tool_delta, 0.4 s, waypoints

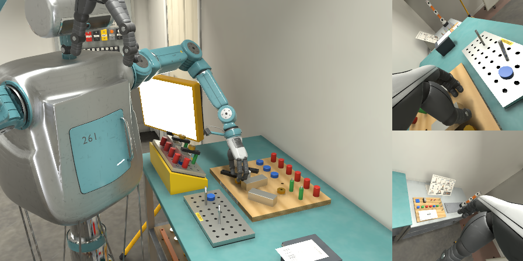R -142 107 597, 0 100 0, 84 0 -54, 96, tips 15 -12 123, 21 106 124, 4 106 125. L 138 686 1287, -1 100 0, -43 -1 90, 37, tips 15 -21 124, 24 -73 126, 7 -73 125. Base. Camera 767, -1 37 93, 100 2 0

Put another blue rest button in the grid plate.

R500500500 L352516499501499488500t500500500i500500500m500499500 B500500500
